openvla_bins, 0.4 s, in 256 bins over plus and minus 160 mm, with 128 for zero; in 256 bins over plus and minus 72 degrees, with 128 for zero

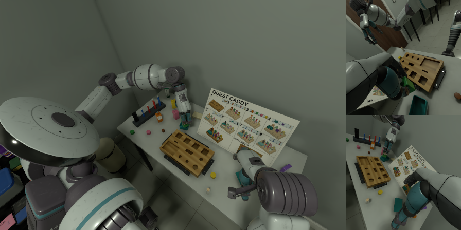R 251 220 569, 13 66 74, 10 -75 65, 119, tips 21 -14 152, 30 130 154, 6 130 155. L 65 19 890, 15 65 75, -34 -68 65, 29, tips 22 -31 153, 34 -80 154, 9 -81 154. Camera 1634, -13 -65 -74

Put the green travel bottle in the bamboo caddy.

128 128 128 128 128 128 255 128 128 128 128 128 128 128 128 128 132 169 117 137 171 177 29 128 128 128 128 128 128 128 128 128
